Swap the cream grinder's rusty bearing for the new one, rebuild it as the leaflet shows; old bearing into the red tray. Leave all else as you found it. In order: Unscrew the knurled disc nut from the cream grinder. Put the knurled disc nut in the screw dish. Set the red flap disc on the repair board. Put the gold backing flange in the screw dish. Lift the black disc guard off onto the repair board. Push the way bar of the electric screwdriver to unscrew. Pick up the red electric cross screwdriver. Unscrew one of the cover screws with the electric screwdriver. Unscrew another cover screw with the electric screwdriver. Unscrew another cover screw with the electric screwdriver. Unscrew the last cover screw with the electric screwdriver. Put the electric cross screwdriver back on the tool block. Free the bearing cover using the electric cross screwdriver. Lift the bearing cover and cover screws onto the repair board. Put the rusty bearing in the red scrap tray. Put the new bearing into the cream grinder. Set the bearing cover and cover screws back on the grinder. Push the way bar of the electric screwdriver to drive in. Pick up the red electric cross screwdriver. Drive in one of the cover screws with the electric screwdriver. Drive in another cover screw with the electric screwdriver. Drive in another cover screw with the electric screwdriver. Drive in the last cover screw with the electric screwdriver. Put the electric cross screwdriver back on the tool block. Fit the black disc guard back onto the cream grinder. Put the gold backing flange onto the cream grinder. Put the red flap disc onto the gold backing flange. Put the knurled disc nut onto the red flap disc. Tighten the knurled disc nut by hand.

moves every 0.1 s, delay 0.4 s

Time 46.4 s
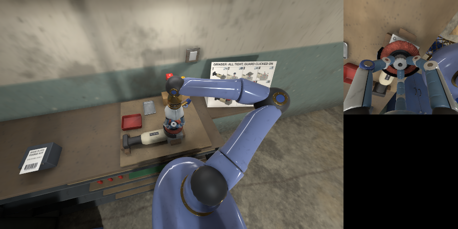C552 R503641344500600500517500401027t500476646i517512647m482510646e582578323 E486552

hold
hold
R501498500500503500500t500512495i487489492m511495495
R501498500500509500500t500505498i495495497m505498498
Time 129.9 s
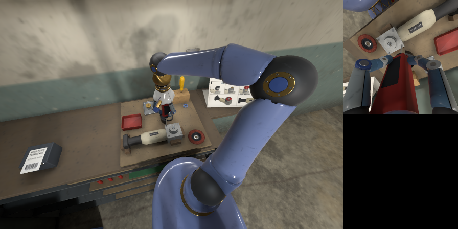C552 R493621352504600502432501573038t500472645i519513644m474516646e550539299 E486552

hold
hold
hold
hold
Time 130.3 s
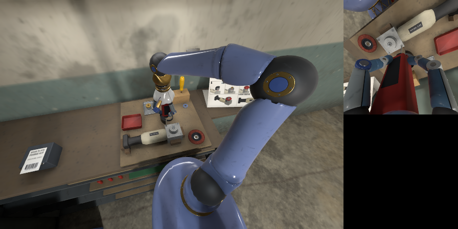C552 R493621352504600502432501573038t500472645i519513644m474516646e550539299 E486552

hold
hold
hold
hold
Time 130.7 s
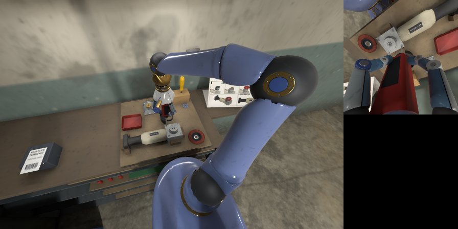C552 R493621352504600502432501573038t500472645i519513644m474516646e550539299 E486552

hold
hold
hold
hold
